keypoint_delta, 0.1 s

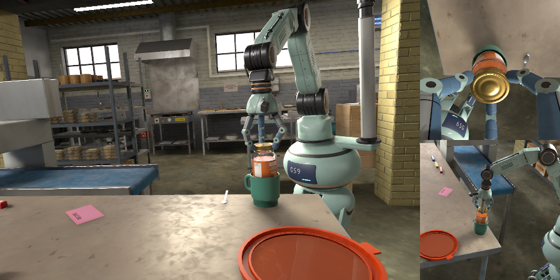R 150 151 790, 1 100 -1, -81 1 59, 53, tips 0 -34 146, 30 17 146, -29 19 145. Camera 334, -1 16 99, 100 6 0

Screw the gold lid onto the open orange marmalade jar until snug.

R500527501488501509512500491t500532486i461477476m538476476
